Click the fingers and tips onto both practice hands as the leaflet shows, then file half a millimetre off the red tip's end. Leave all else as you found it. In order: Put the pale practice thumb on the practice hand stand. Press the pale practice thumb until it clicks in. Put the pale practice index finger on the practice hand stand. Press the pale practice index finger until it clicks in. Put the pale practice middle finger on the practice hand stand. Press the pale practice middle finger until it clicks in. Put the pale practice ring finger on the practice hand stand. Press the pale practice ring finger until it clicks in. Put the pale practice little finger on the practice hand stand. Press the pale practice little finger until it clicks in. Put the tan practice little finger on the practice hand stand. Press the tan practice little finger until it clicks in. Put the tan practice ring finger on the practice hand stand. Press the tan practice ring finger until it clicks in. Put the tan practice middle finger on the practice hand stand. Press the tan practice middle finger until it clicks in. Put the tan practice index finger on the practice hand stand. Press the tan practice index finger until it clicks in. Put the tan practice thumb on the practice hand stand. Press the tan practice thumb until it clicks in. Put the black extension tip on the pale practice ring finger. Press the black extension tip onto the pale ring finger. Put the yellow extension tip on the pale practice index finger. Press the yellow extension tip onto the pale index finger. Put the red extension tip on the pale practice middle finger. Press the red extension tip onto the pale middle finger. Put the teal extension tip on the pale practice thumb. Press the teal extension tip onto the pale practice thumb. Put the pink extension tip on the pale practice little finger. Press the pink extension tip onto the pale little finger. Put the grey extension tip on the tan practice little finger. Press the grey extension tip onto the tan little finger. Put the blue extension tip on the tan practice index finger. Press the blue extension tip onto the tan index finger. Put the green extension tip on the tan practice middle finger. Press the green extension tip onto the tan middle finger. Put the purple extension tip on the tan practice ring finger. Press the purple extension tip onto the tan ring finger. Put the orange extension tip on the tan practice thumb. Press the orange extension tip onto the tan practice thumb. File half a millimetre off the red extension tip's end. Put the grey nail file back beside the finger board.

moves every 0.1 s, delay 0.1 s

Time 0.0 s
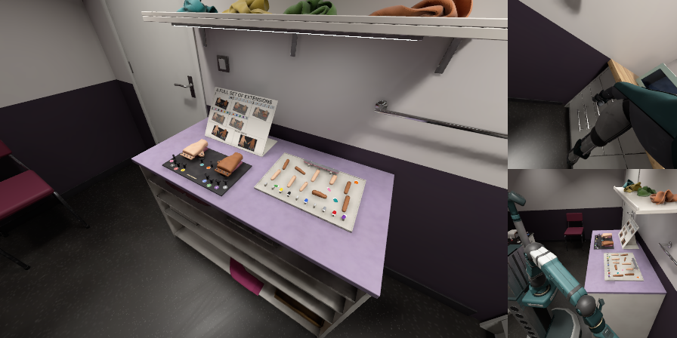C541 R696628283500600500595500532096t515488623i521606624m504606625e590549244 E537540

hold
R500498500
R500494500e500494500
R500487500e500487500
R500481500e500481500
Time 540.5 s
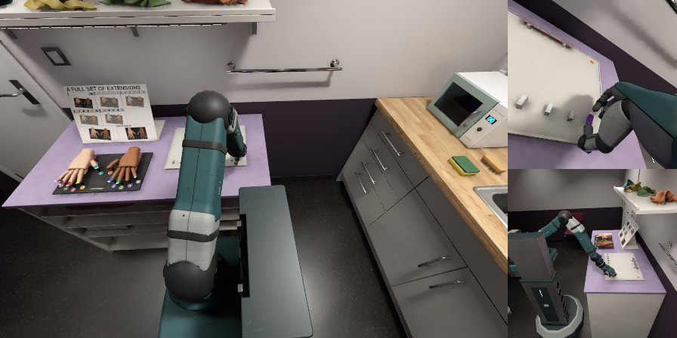C552 R477695421487599504530500595019t517524607i517570608m507544574e473569343 E406552

hold
Rt501505500i501495500
hold
Ri501495500
Ri500495500
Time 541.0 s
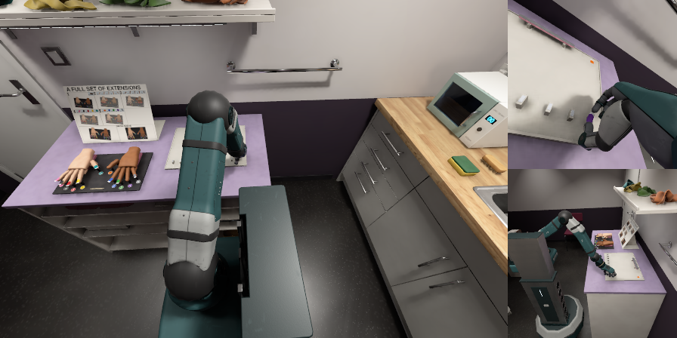C552 R477695421487599504530500595012t517528607i518566608m507544574e473569343 E406552

Rt500501500i500495500
Rt500499500i500499500
Rt500500499i501499499m500500499
Ri500499499m500500498
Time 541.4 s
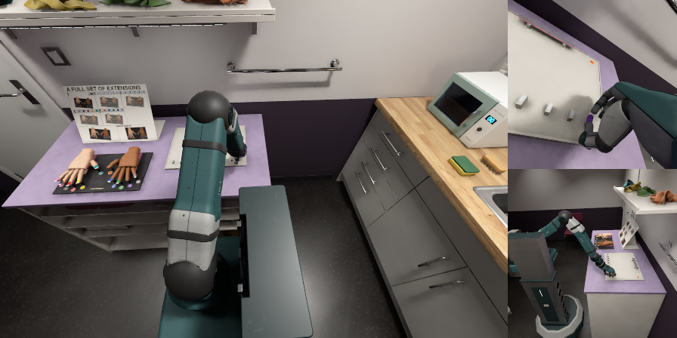C552 R477695421487599504530500595011t517528607i518563608m507544574e473569343 E406552

Rt500502499i500497499m500500497
Rm500500497
hold
hold
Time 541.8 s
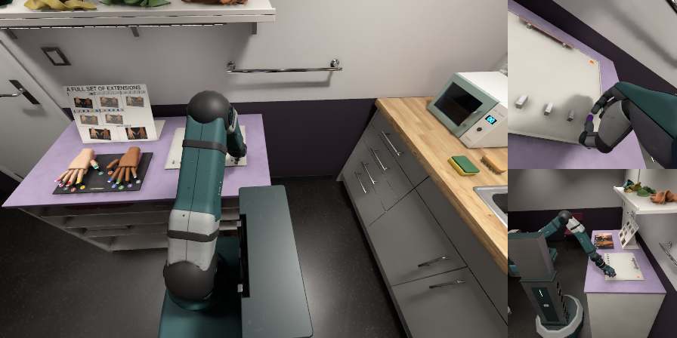C552 R477695421487599504530500595010t518529606i518562608m507544570e473569343 E406552

hold
Rm500500499
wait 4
R500498500
R500494500
R499489499499499499500
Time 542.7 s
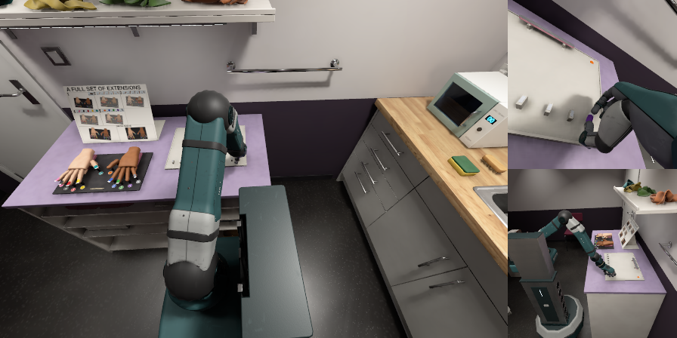C552 R477694421487599504530500595010t518529606i518562608m507544569e473569343 E406552

R496485498498497498500
R487484495495489495500
R479485491491480490500
R472489488487470486500
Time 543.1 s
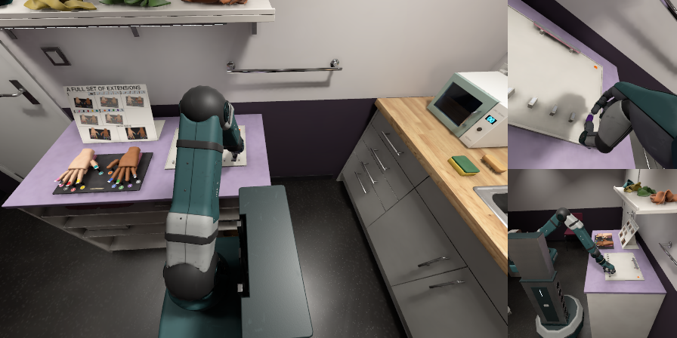C552 R474688419493600497519504598010t518529606i518562608m507544569e471564340 E406552

R467492486483462484500
R466494486481456483500
R467495487481453484500
R468496486482451486500
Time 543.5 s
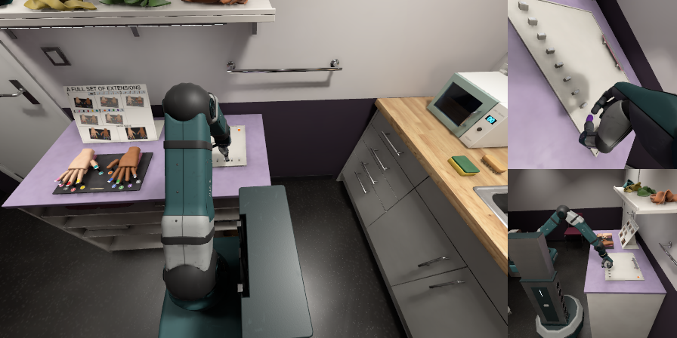C552 R462685412525594478466529589010t518529606i518562608m507544569e464562338 E406552

R468497485482450488500
R468497485481450490500
R469497484481449492500
R470497483481449495500
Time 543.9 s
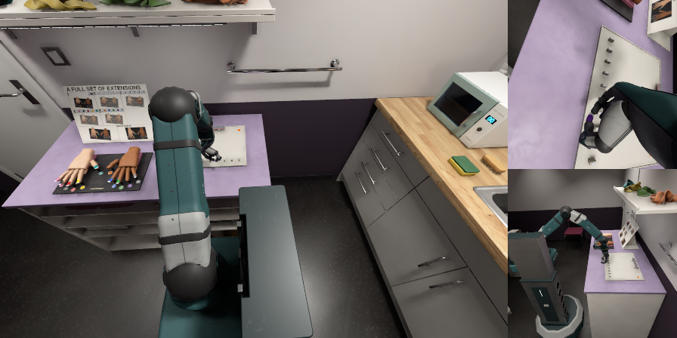C552 R450683406555582486425556534010t518529606i518562608m507544569e455565340 E406552

R471496483481449497500
R472496483480449500500
R473496484480450502500
R474496484479452504500
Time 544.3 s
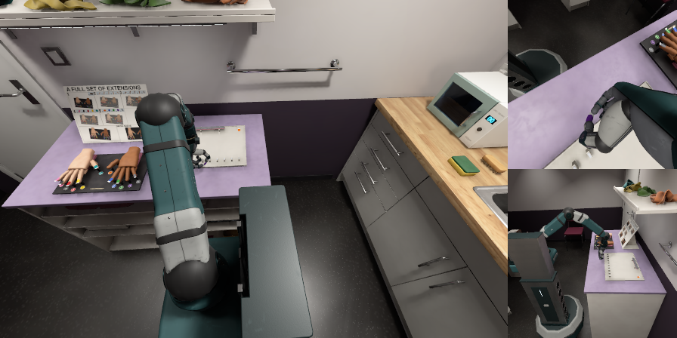C552 R438681400560580509429557458010t518529606i518562608m507544569e446570342 E406552

R474496484478453506500
R475496484476454508500
R475495485476456510500
R475495485476460511500
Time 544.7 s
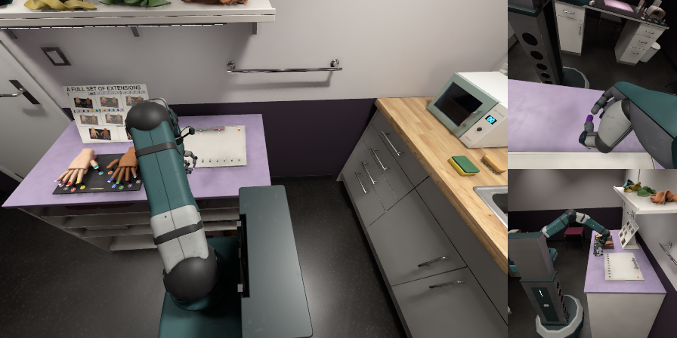C552 R426679393541590517474529408010t518529606i518562608m507544569e438575343 E406552

R476495485477465511500
R476494486482472509500
R477494488487479507500
R483495490491486505500
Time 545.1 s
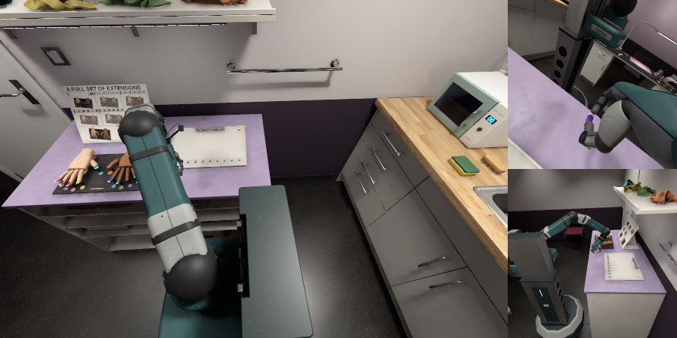C552 R414676386521598504520499402010t518529606i518562608m507544569e430581343 E406552

R489497494495492502500
R495498498498497501500
hold
R501500500
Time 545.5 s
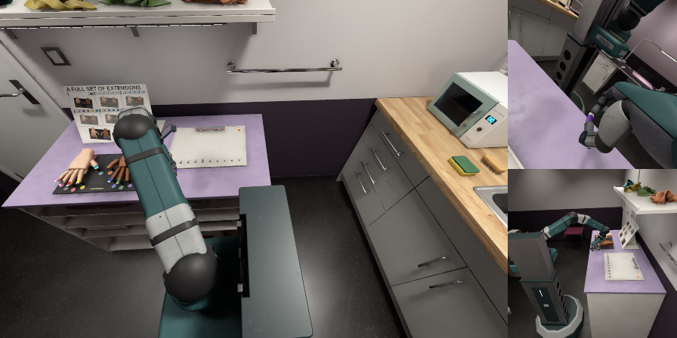C552 R410675384518598499530494405010t518529606i518562608m507544569e426583342 E406552

hold
hold
B506500500
B518500500
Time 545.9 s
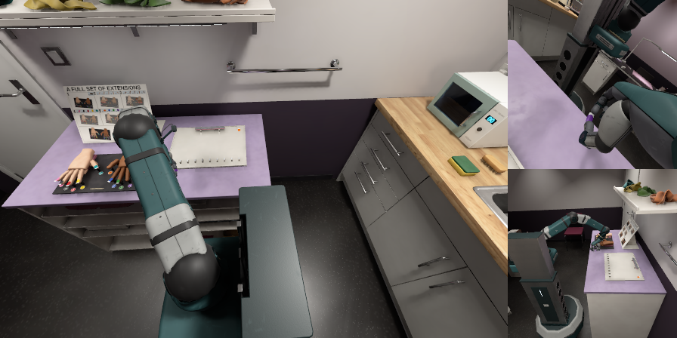C552 R410675384518598499530494405010t518529606i518562608m507544569e427583342 E406552

B532500499
B543500498
B552500498
B559500498
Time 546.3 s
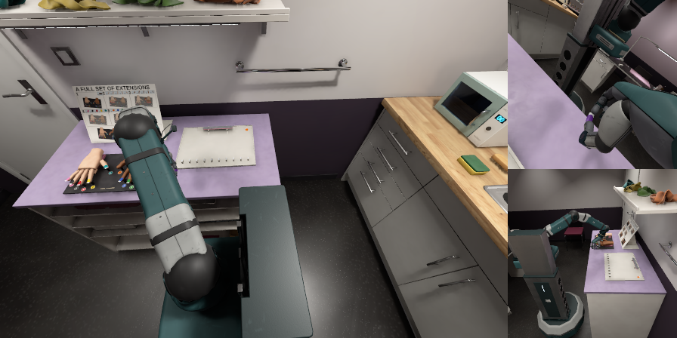C552 R410675384517598499530494405010t518529606i518562608m507544569e429583342 E406552

B563500498
B563500497
B561500497
B555500498
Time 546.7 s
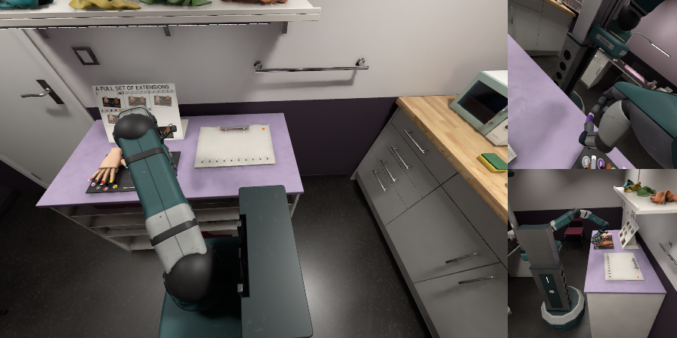C552 R410675384518598499530494405010t518529606i518562608m507544569e430583342 E406552

B547500498
B537500498
B525500499
B512500500
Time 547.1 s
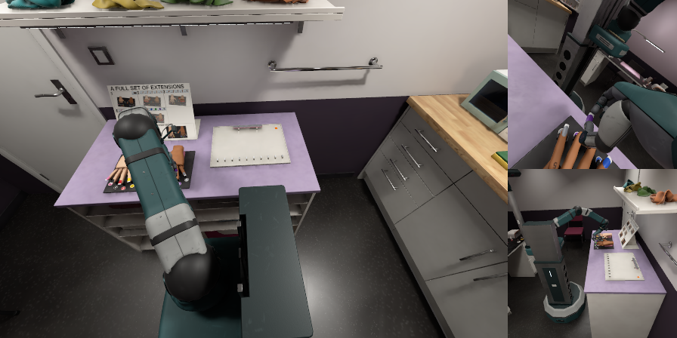C552 R410675384518598499530494405010t518529606i518562608m507544569e428583342 E406552

hold
hold
hold
hold
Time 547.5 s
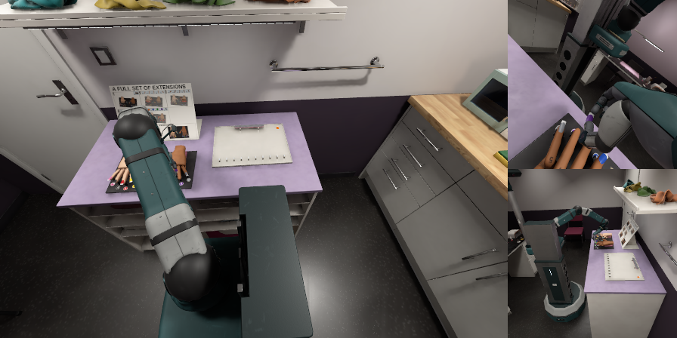C552 R410675384518598499530494405010t518529606i518562608m507544569e426583342 E406552

R500506500
R501512499
R501519499
R500521499
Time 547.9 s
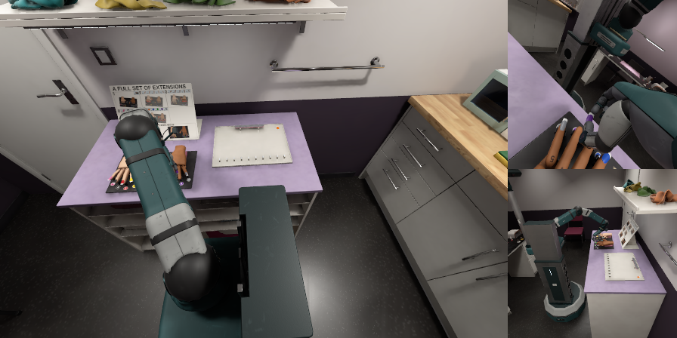C552 R410679384518598499530494405010t518529606i518562608m507544569e426584343 E406552

R500517500
R500511500
hold
hold
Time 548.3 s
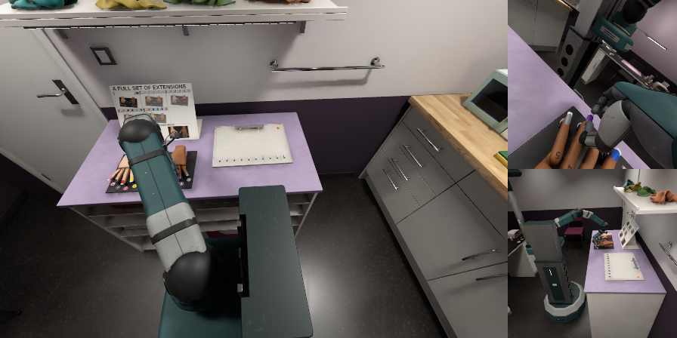C552 R410685384518598499530494405010t518529606i518562608m507544569e425588344 E406552

hold
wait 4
R500502500
R499503501t499500500
R498503501m500500501
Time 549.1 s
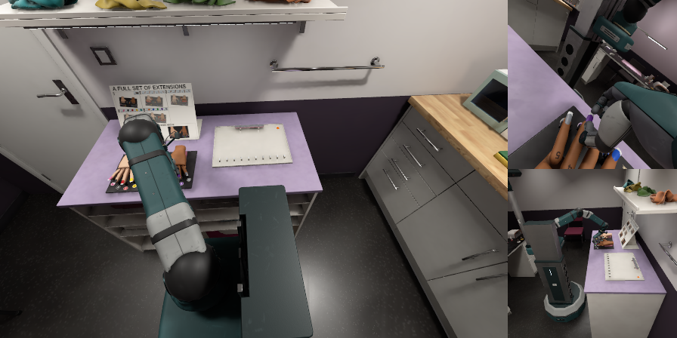C552 R410686384518598499530494405010t518529606i518562608m507544569e425589345 E406552

R498503501
hold
Rt500500499
hold
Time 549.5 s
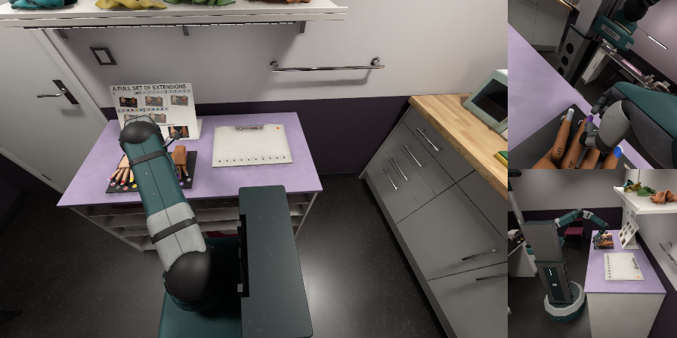C552 R410687384518598499530494405010t517528607i518562608m507544570e425590345 E406552

Rm500500501
Ri500499499
hold
hold
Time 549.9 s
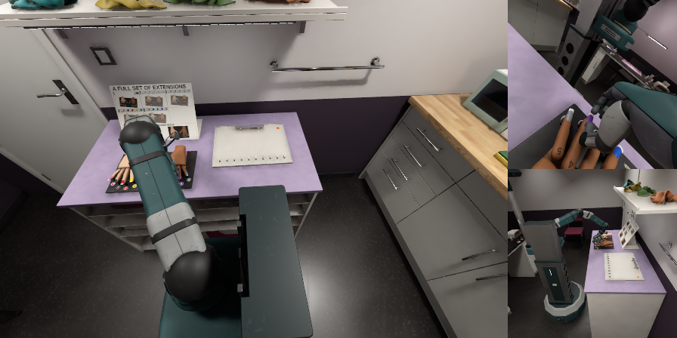C552 R410687384518598499530494405010t517528606i518562608m507544571e425590345 E406552

Ri500499500
Ri500500501
Rt500498500i500502500
Rt499495501i499504500
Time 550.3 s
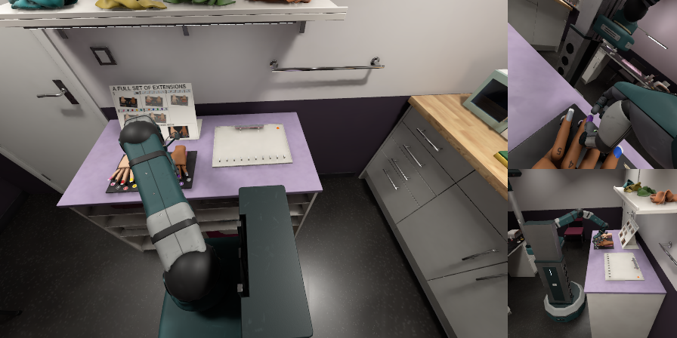C552 R410687384518598499530494405010t517528606i518562608m507544571e425590345 E406552

Rt499496500i499507499
Rt500499500i499505500m500500502
hold
Ri500501500m500500503
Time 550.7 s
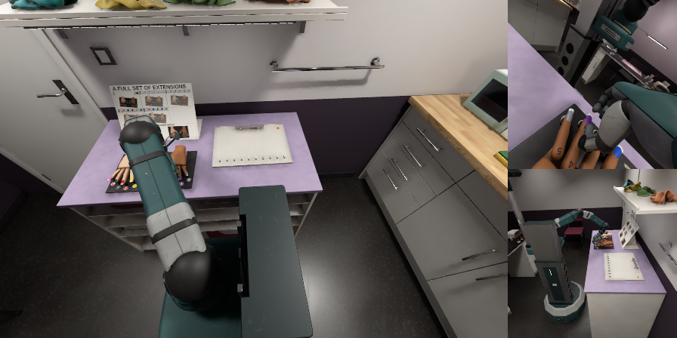C552 R410687384518598499530494405017t516524606i517568608m507544571e425590345 E406552

hold
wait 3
R500498500
R499495500
R498491501
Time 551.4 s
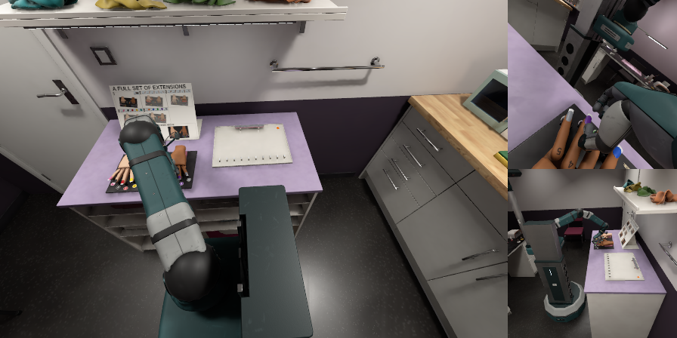C552 R410686384518598499530494405017t517525606i517569608m507544574e425590345 E406552

R496488501500500500500
R495488502
R495491502500499500500
hold
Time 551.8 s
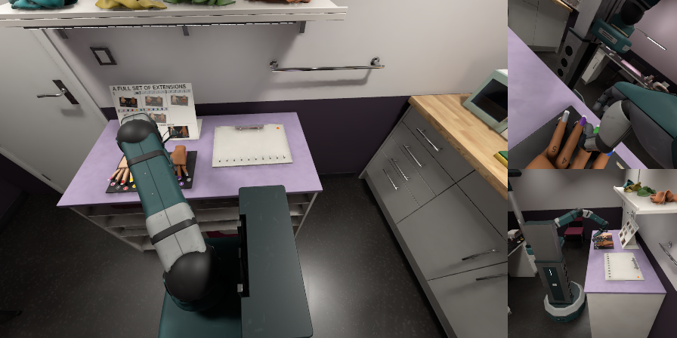C552 R408682385518598500531494405017t517525606i517569608m507544574e425588344 E406552

R499499500500500500500
hold
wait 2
R503502497499501499500
R505504493498501498500
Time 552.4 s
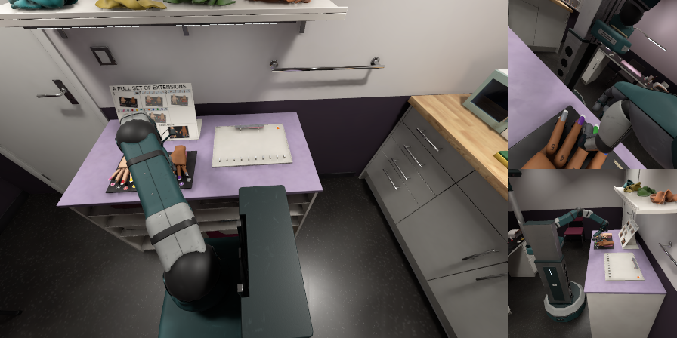C552 R408681385518598499531494405017t517525606i517569608m507544574e424588344 E406552

R507507489497502496500
R508510486496502495500
R508512488497502496500
R505512492498501497500
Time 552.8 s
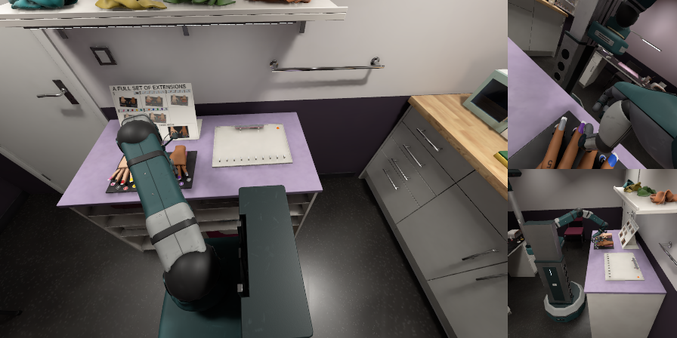C552 R411685380524597494528487405017t517525606i517569608m507544574e424590344 E406552

R503512496
R501511499
R501513499
R502516499
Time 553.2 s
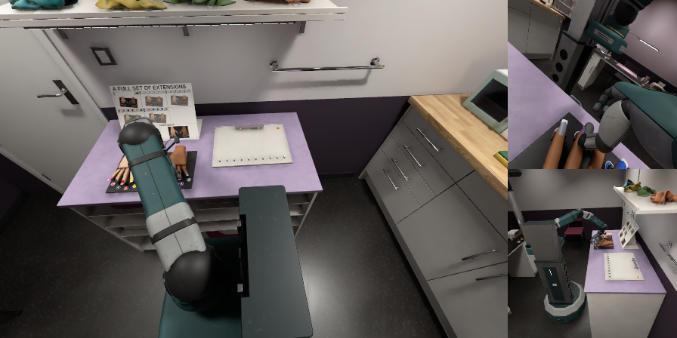C552 R411687379525597494527487405016t517526605i517569608m507544574e424591345 E406552

R502517499498500499500t499498503
R503518499t498498503
R504517500
R505516500t496497504
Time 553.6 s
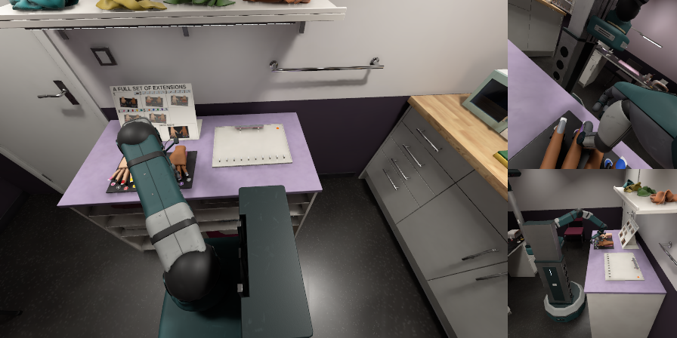C552 R410688379524597497527490404015t520526604i517569608m507544574e423590345 E406552

R505509501t495497504
R505500501t494497504
R504492500t494497504
R503485500t496496503
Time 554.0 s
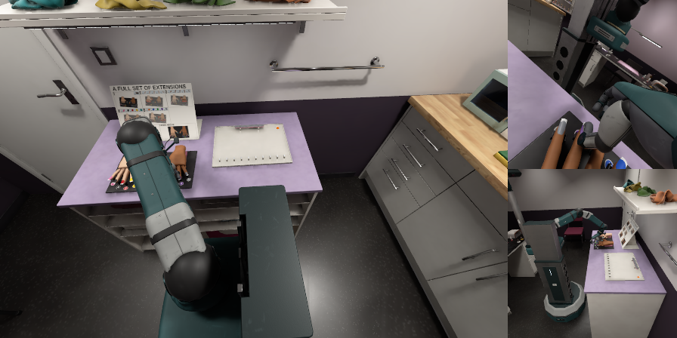C552 R412687378524597495526489404016t516525607i517569608m507544574e424589344 E406552

R501481500t500499500
R500482500t503501498
R500489500
hold
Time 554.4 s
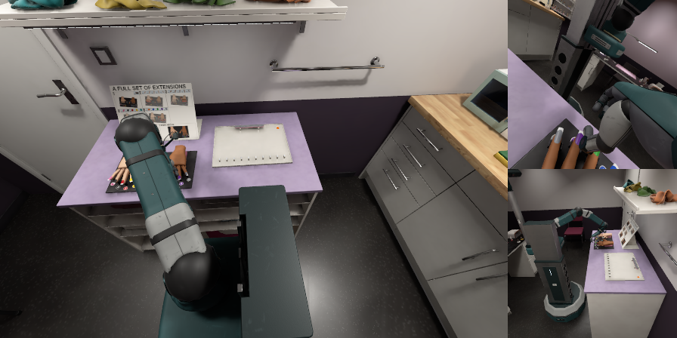C552 R412680378525597493527486405018t515523608i517569608m507544574e425586343 E406552

Rt501501499
hold
R500500500t500499499i500502500
R500498500
R500495500t500499500i500501500
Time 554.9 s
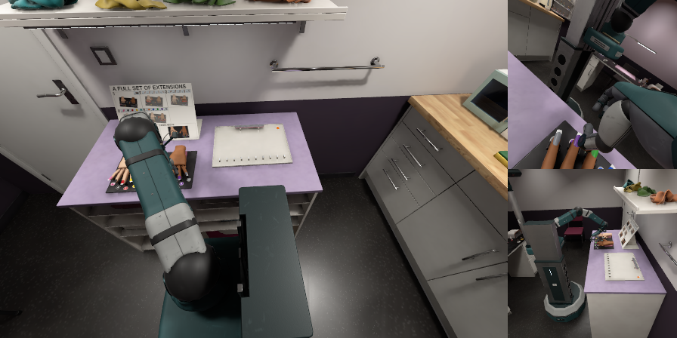C552 R412679378525596493527486405018t517524606i517570608m507544574e425586343 E406552

R500494500
R500495500
hold
R500499500
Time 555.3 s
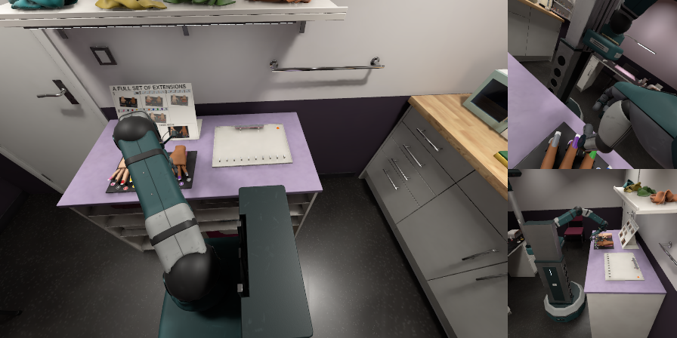C552 R412677378525597493527486405019t517524606i517571608m507544574e425585342 E406552

hold
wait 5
B498500499
B490500499
B479500500
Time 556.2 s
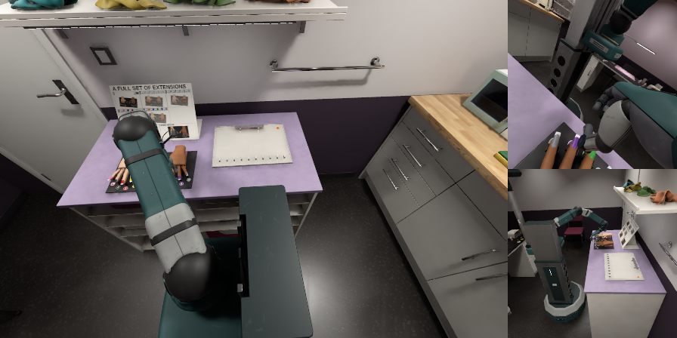C552 R412677378525596493527486405019t517524606i517571608m507544574e427585343 E406552

B468500501
B458500500
B449500500
B443500500
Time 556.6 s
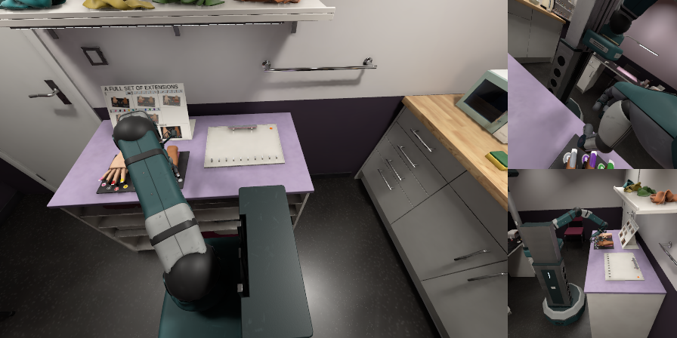C552 R412677378525596493527486405019t517524606i517571608m507544574e426585342 E406552

B437500500
R501500500 B434500500
B433500500
B434500500
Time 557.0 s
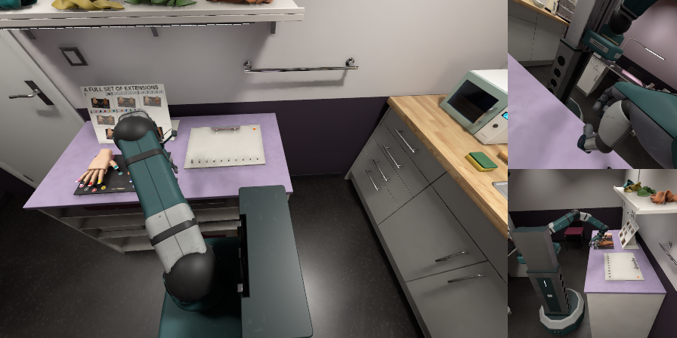C552 R412677378525596493527486405019t517524606i517571608m507544574e425585342 E406552

B436500500
B440500500
B447500500
B455500500
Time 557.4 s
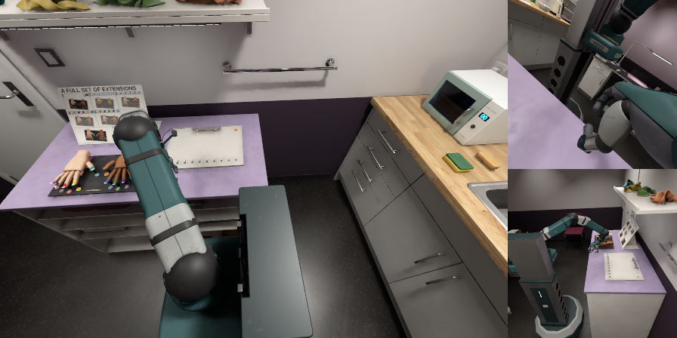C552 R412677378525597493527486405019t517524606i517571608m507544574e428585343 E406552

B465500500
B475500500
B486500500
B495500499
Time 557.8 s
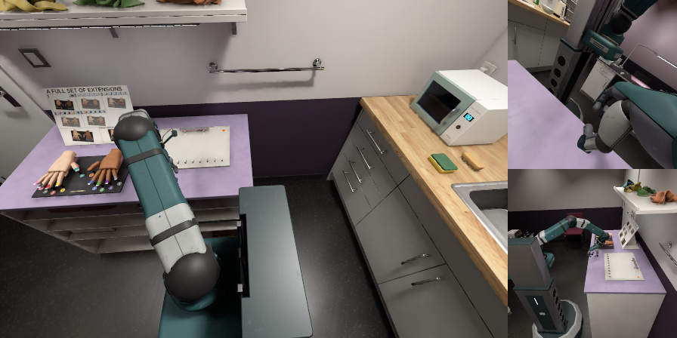C552 R412677378525597493527486405019t517524606i517571608m507544574e425585342 E406552

B500500493
B501500484
B500500475
B500500467
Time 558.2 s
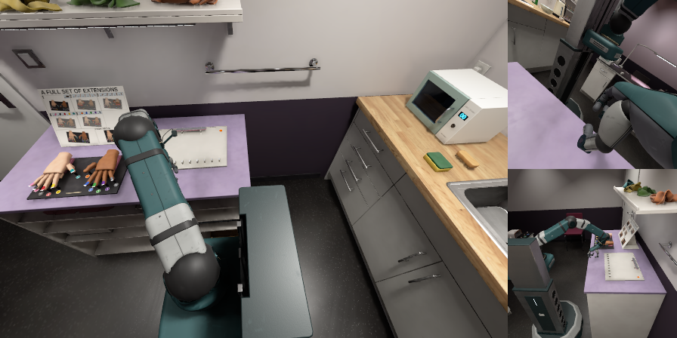C552 R412677378525596493527486405019t517524606i517571608m507544574e426585343 E406552

R501500501 B500500459
B500500451
R501500500500500500500 B500500444
B500500438
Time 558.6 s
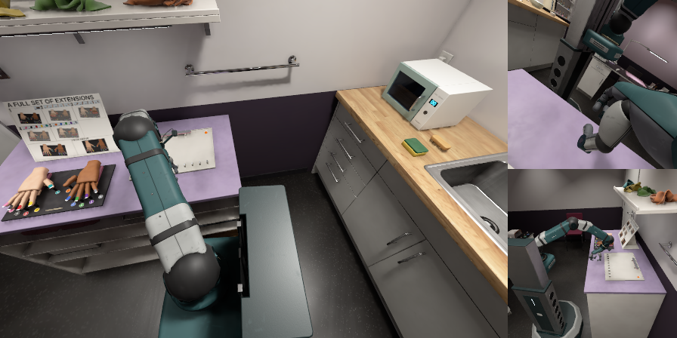C552 R412677379525597493526486405019t517524606i517571608m507544574e426585343 E406552

B500500432
R501500501 B500500427
B500500424
B500500421
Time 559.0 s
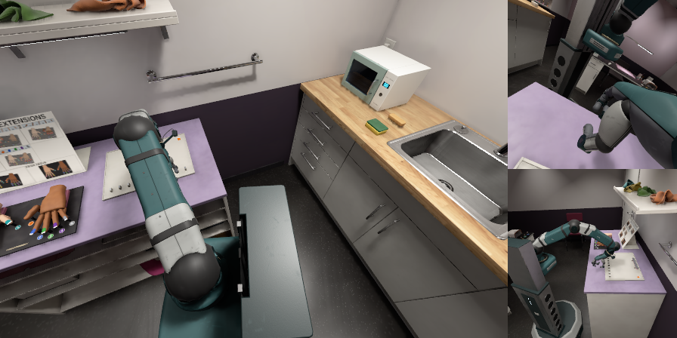C552 R412677379525597493526486405019t517524606i517571608m507544574e426585343 E406552

B500500419
B500500417
B500500417
B500500417
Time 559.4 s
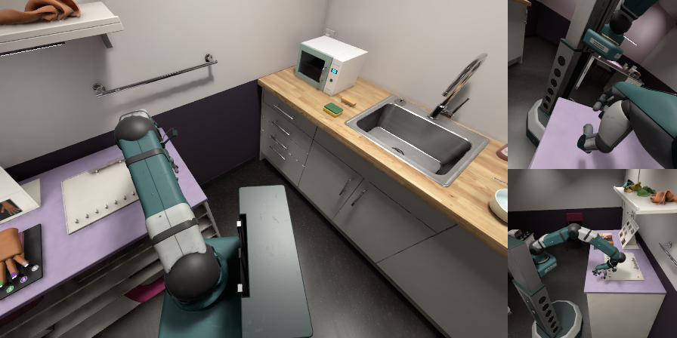C552 R413677379525597493526486405019t517524606i517571608m507544574e426585343 E406552

B500500420
B500500422
B500500426
B500500430
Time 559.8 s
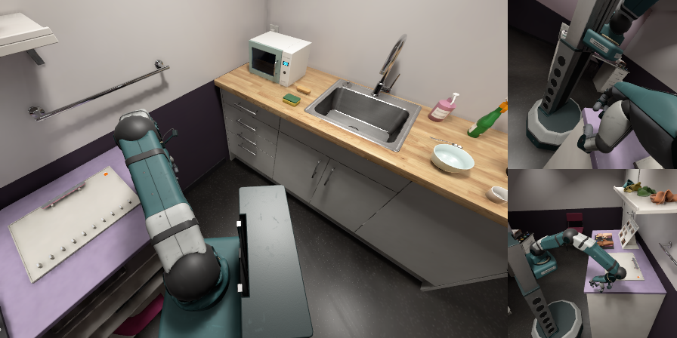C552 R413677379525597493526486405019t517524606i517571608m507544574e426585343 E406552

B500500435
B500500441
B500500449
R499499499 B500500456
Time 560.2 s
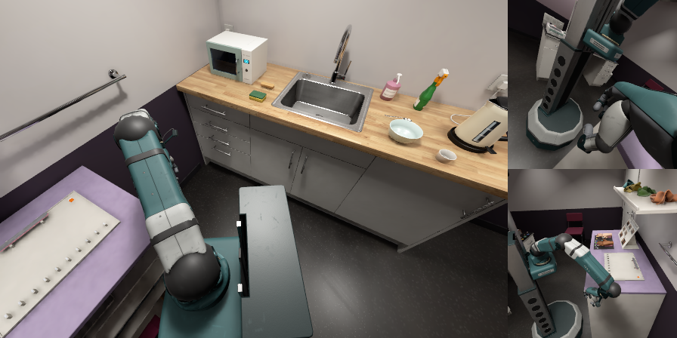C552 R413677379525597492526486405019t517524606i517571608m507544574e426585343 E406552

B500500464
R499500499 B500500472
B500500480
B500500489
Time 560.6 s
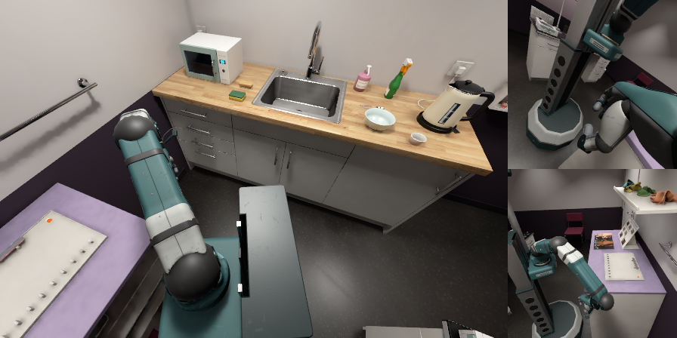C552 R412677378525597493526486405019t517524606i517571608m507544574e426585343 E406552

R499500499
hold
hold
hold
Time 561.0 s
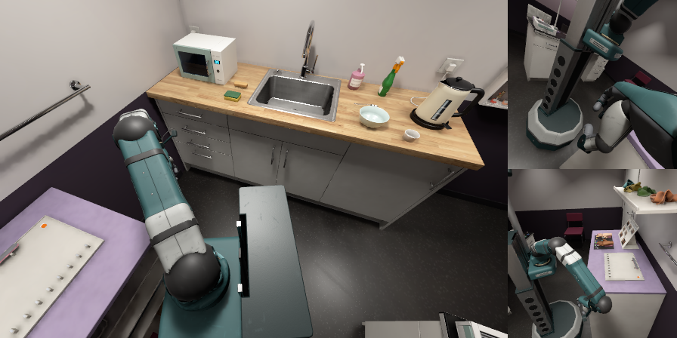C552 R412677378525597493527486405019t517524606i517571608m507544574e425585342 E406552

E502500
E514500
E540500
E572500
E605500
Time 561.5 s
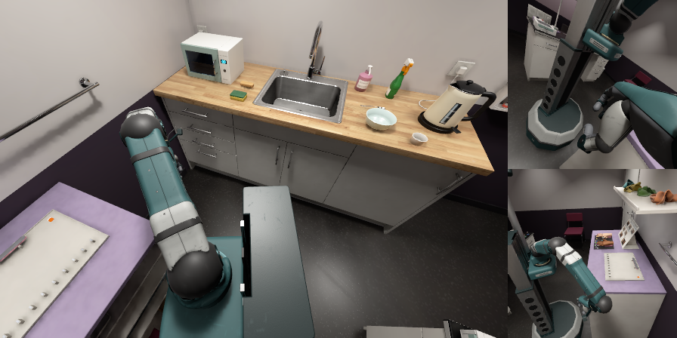C552 R426677385524597490518486403019t517524606i517571608m507544574e436585348 E411552

E629500
E642500
E643500
E632500
